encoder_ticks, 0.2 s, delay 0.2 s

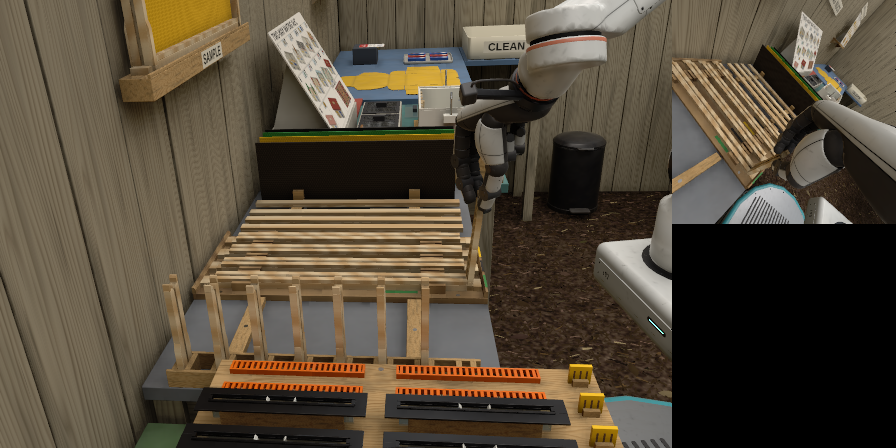R joints -22 -12 127 -69 95 86, 433 -10 169, 1 -6 -100, 18 -98 6, 15, tips 22 48 176, 32 78 175, 9 90 178, -14 61 80, -31 59 72. Torso joints 402. Base. Camera 703 847 537, -5 -91 -42, -100 8 -5
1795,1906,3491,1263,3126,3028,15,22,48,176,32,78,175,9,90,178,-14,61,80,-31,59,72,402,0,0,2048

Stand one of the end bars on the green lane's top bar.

1816,1940,3463,1277,3123,2996,0,21,60,173,32,78,175,9,78,174,-15,61,79,-31,59,72,402,0,0,2048
